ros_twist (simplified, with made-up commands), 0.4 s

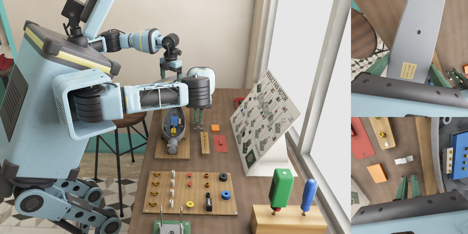R 586 -123 21, -1 -1 -100, -80 59 1, 11. L 596 122 126, 0 0 -100, 22 -98 0, 100. Base. Camera -166 -1051 716, 49 72 -49, 83 -56 0

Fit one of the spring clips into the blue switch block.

right_twist: {linear: {x: 0.001, y: -0.001, z: 0.033}, angular: {x: 0.00, y: 0.00, z: 0.00}}
right_gripper: {position: 0.000}
left_twist: {linear: {x: 0.000, y: 0.000, z: 0.000}, angular: {x: 0.00, y: 0.00, z: 0.00}}
left_gripper: {position: 0.090}
cmd_vel: {linear: {x: 0.000, y: 0.000}, angular: {z: 0.000}}
